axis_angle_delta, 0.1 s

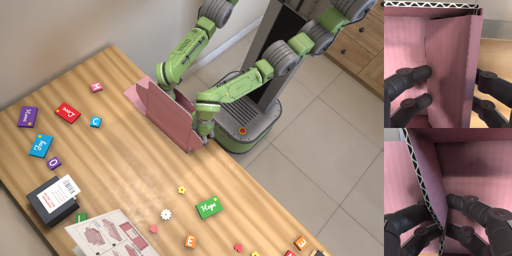R 656 -96 16, 0 -8 -100, -4 100 -8, 0, tips 18 -8 145, 18 4 145, -18 2 143, -18 -11 145. L 645 98 36, 0 0 -100, -5 100 0, 37, tips 18 28 146, 18 -26 145, -18 -26 145, -18 27 145. Base. Camera 1129 355 1140, -40 -24 -89, -70 70 13

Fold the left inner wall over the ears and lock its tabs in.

right position: -0.2 0.1 -0.5; rotation: 0.52 0.83 0.19 0.3; thumb: 0.0 2.3 -1.3; index: 0.0 -3.0 -2.0; middle: 0.0 -2.5 -1.6; ring: 0.0 3.0 -1.7
left position: 0.0 0.3 -0.8; rotation: 0.92 -0.39 0.00 0.3; gripper: 2.3; thumb: 0.0 -0.8 -0.2; index: 0.0 0.9 -0.1; middle: 0.0 0.9 -0.1; ring: 0.0 -1.1 -0.2
base: 0.0 0.0 0.0
